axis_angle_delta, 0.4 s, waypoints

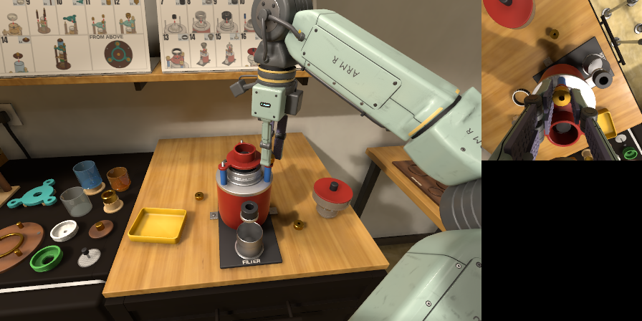R 648 -68 208, 0 1 -100, -88 47 0, 23. Base. Head -1 35. Camera 244 -1 475, 82 -2 -57, -2 -100 0

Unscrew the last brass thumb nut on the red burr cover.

position: 0.1 -0.1 0.1; rotation: 0.00 0.00 1.00 23.6; gripper: 3.3
base: 0.0 0.0 0.0
head: -0.1 -0.1
